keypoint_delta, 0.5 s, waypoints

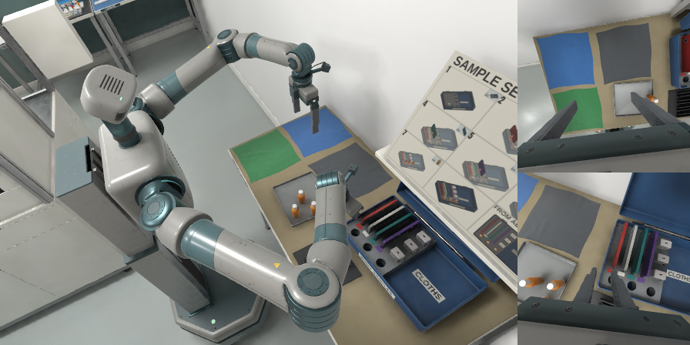R 148 948 560, 30 93 21, 59 -1 -81, 33. L 33 809 894, 0 100 0, 40 0 -91, 128. Base. Camera 1078, -14 77 63, 98 18 0

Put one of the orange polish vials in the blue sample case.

R403502591455513475462514480 L500500500500501500500500500 B500500500
